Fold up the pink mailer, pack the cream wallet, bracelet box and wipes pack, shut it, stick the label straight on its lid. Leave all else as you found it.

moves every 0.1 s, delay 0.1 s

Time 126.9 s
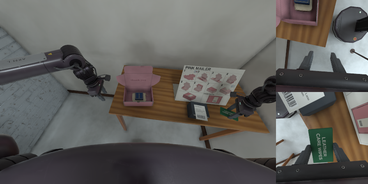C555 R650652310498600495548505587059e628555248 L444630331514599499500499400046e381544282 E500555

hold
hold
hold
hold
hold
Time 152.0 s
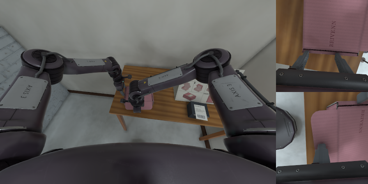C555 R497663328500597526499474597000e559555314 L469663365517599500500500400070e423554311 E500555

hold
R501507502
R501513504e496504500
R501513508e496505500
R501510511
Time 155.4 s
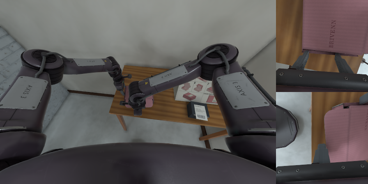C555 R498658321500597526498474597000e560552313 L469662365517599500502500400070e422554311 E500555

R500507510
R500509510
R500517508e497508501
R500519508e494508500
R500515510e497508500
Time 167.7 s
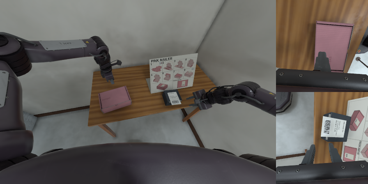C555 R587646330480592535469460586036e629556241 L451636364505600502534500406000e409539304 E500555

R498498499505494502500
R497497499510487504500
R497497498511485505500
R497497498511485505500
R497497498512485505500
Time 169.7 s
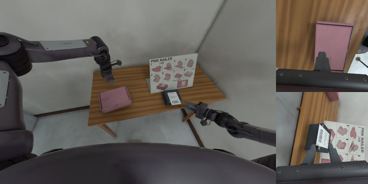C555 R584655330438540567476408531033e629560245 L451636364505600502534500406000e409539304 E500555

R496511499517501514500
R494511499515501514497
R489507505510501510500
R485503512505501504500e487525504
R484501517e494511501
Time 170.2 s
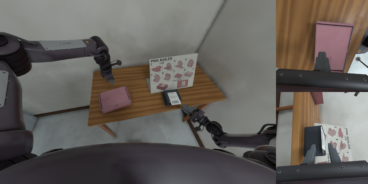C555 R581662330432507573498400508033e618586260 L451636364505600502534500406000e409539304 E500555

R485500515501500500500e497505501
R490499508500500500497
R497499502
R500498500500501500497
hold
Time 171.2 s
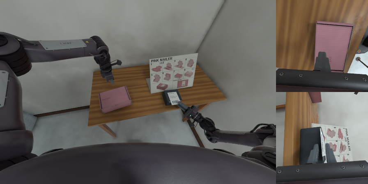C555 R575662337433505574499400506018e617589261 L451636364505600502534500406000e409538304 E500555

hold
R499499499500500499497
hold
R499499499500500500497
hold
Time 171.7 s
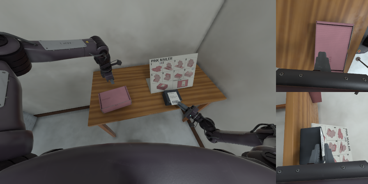C555 R575662337433505574499400505012e617589261 L451636364505600502534500406000e409538304 E500555

R499499499500500500497
hold
R499500499500500500497
R499500499
hold
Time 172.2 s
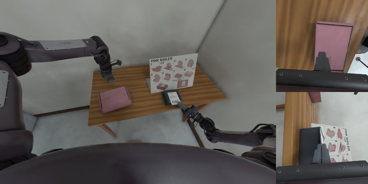C555 R576662337433504574499400505000e617589261 L451636364505600502534500406000e410539304 E500555

hold
hold
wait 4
R500497497
R500493495
R500487494e509486493
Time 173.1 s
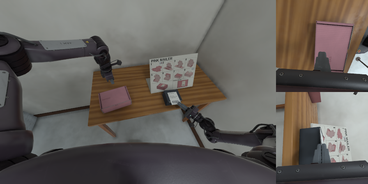C555 R575662337433504574500400505000e617589261 L451636364505600502534500406000e410539304 E500555

R500482494e511483490
R500479495
R499480497
R499487498
R499495499
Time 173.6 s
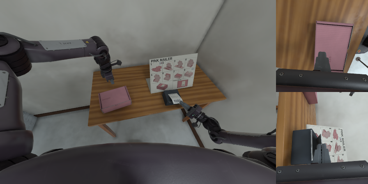C555 R576653335433504574499400505000e622580256 L451636364505600502534500406000e409539304 E500555

hold
hold
hold
hold
hold
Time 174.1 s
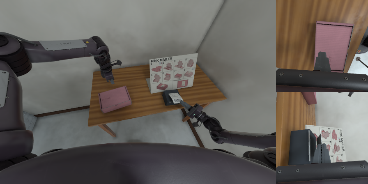C555 R576652334433504574499400505000e623579256 L451636364505600502534500406000e409539304 E500555

R499499500
hold
hold
hold
R478493501500498500500
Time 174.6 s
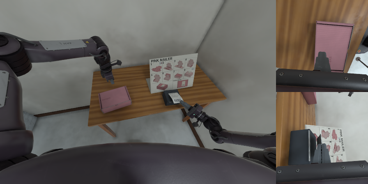C555 R576652335433504574499400505000e623579256 L451636364505600502534500406000e409539304 E500555

R456486502499497499500
R448484503499497499500
R448486502499497499500
R448489502499497499500e496500514
R449491502499496500500
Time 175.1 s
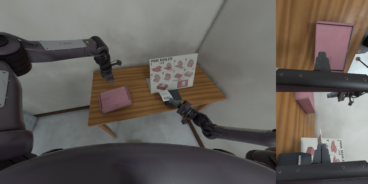C555 R552646336429506570498400507000e624575257 L451636364505600502534500406000e410539304 E500555

R448493503500496500500
R447495502499496499500
R447496503499496499500
R448497503499496499500e483513525
R448498503499497499500e480514526
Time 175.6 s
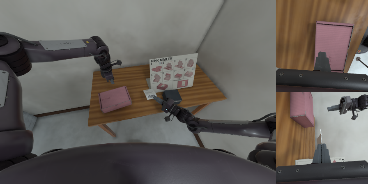C555 R523643338424508565497400508000e619579267 L452636364505600502534500406000e410538304 E500555

R448498504499497500500e478515525
R448499504e475517524
R449499505500498499500e472517523
R449501504500498499500e470517522
R449502505499498500500e467517521
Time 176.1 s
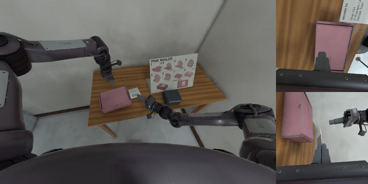C555 R495643341421509561495400509000e606588280 L452636363505600502534500406000e410539304 E500555

R449504504499498500500e465517519
R449504504500498499500e462516518
R450507504500498499500e460516515
R454508504499498500500e461514511
R472505502499499500500
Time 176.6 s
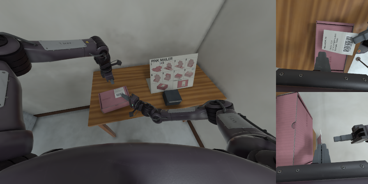C555 R466646344419510558495401510000e587597290 L452636363505600502534500406000e410539303 E500555

hold
hold
hold
hold
hold
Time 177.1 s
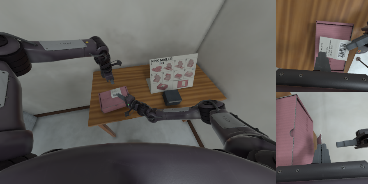C555 R462647345419510557494401510000e580600291 L452636363505600502534500406000e410539304 E500555

hold
R501500499
hold
hold
R501499499
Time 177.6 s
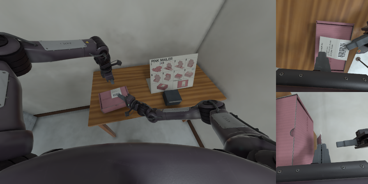C555 R462648345419510557494401510000e581600291 L452636363505600502534500406000e410539303 E500555

hold
R501504498 L501507498
R502514497 L501522497
R502520496501499500500 L501533497
R502518496 L501536497
R502515496500500500500 L501535497
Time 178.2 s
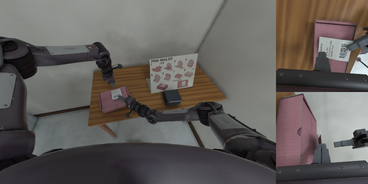C555 R463653344418510557494401510000e579602290 L452645363505600501534500406000e411543305 E500555

R502512496 L501534497
R501509496 L501529498
R501504497 L501521499
R501500499500500500514 L501511499
L500504499
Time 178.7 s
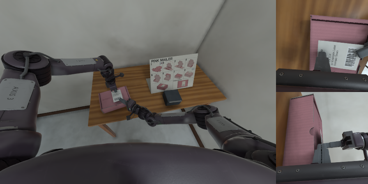C555 R463659343418510557494401510000e577605287 L452662362505600501534499406000e414554307 E500555

hold
R501499499
hold
hold
R505502496
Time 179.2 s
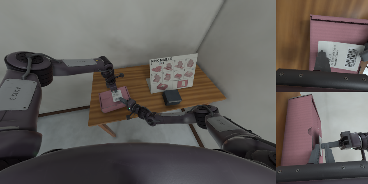C555 R463658344418509557495401509013e577605288 L452662363505600502534500406000e414554308 E500555

R513500490
R520500486
R522499486e518494497
R520497487e517493498 L500500499e503497501
R519496487 L500493499
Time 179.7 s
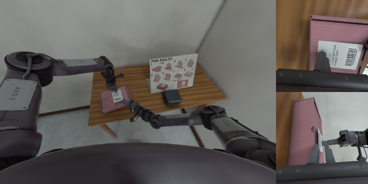C555 R470658339418510557494401510014e583603287 L452662363505600502534500406000e414554308 E500555

R520489486500500500536 L503491492
R521479484 L507494479
R522472482 L508502476
R522470482 L504509486
R517478488 L501510496
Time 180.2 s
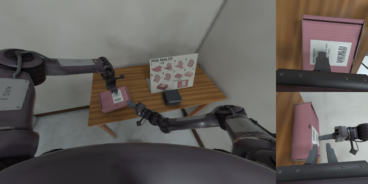C555 R481649330418511557494401510029e597596283 L455660356505600502534500406000e411551306 E500555

R507490496
L500501500500500500500
L500494500
L503491493
L507494478
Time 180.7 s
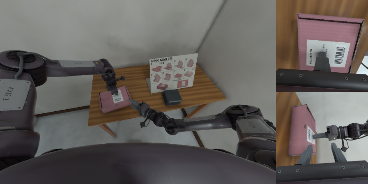C555 R486644328418511557494401510050e602592281 L455661356505600502534500406000e411552306 E500555

L508502475
L504509487
R500500499 L501510497
hold
L500500500
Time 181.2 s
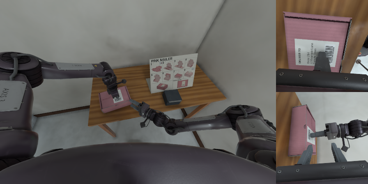C555 R486644328418510557494401510050e602592282 L457662349505600502534500406000e408553305 E500555

L500494500e502493501
L502491493e499493499
L508494479e494498497
L508501477e495501498
L504509487
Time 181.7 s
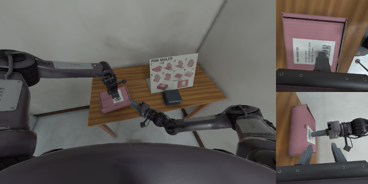C555 R486644327418510557494401510050e602592281 L459660344505600502534500406000e406550303 E500555

L500511497
hold
L500495500
L499479500
L497466493500500500540
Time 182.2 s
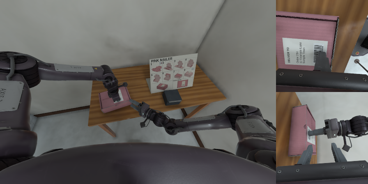C555 R486644328418510557494401510050e602593281 L460662342505600502534500406000e406551304 E500555

L494463481500500500540
L490467472500500500540e479483484
L488471467500500500540e476483480
L487473465500500500540e476487478
L487474465500500500533e476490476
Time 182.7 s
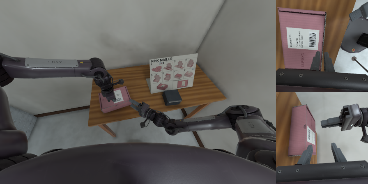C555 R486644327418510557494401510050e602593281 L456644331505600502534500406017e395542295 E500555

L490480473
L495491486
hold
hold
hold
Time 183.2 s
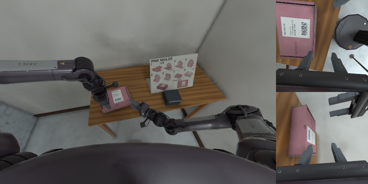C555 R486644328418510557494401510050e603592282 L452636321505600502534501406050e388539287 E500555

hold
hold
L500499499
L500499500
hold
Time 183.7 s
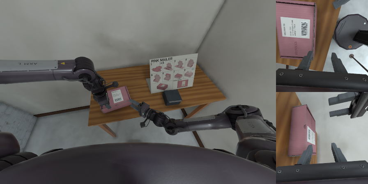C555 R486644327418510557494401510050e603592281 L452636321505600502534500406050e388539287 E500555

hold
hold
hold
hold
hold
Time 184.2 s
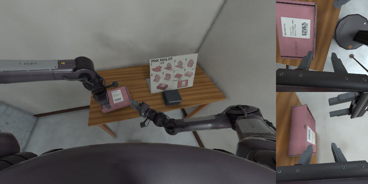C555 R486644327418510557494401510050e602592281 L452636321505600502534500406050e388539287 E500555

hold
hold
hold
hold
hold
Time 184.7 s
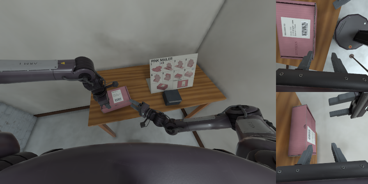C555 R486644327418510557494401510050e602592281 L452636321505600502534500406050e388539287 E500555

done
